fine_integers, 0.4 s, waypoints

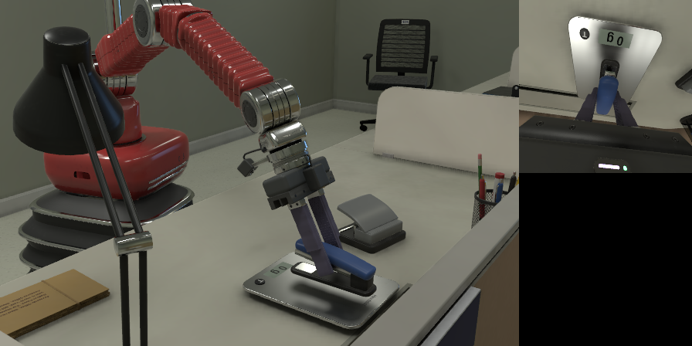R 762 -459 64, 44 -11 -89, 25 97 0, 35. Camera 977 -1303 502, -35 88 -31, 93 37 -1
76235,-45880,6408,3418,26543,-803,3550

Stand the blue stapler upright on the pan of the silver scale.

75956,-45885,4856,3419,26511,-811,0
